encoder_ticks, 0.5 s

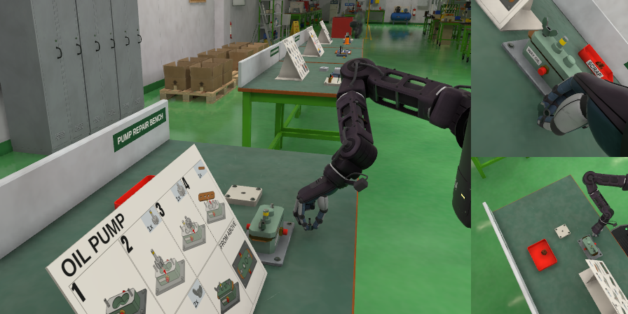R joints 104 39 -127 138 35 -67 105, 405 -74 880, 0 1 -100, 98 21 0, 9, tips 13 28 104, 20 49 105, 5 50 105, -8 35 49, -18 34 45. Torso joints 626. Base. Camera 353 841 1375, 23 -91 -34, -97 -25 1
3236,2488,598,3621,2446,1288,3246,9,13,28,104,20,49,105,5,50,105,-8,35,49,-18,34,45,626,0,0,2048

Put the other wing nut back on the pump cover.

3356,2449,654,3568,2660,1245,3286,0,13,34,102,20,45,104,5,46,104,-8,35,49,-18,35,44,625,0,0,2048
